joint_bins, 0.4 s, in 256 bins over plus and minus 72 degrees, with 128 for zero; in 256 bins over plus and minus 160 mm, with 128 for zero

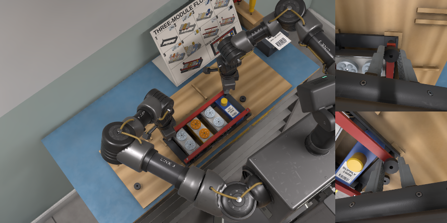R joints 97 9 -117 94 -63 5 -66, 514 -88 81, 0 0 -100, 87 -49 0, 26. L joints 98 32 -119 107 -65 -1 68, 490 241 80, 0 0 -100, 99 -11 0, 26. Torso joints 771. Base. Camera -57 468 1499, 40 -19 -90, -57 -82 -9

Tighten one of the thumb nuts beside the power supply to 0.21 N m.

122 131 140 126 117 123 208 0 132 126 120 129 134 130 46 0 128 128 128 128
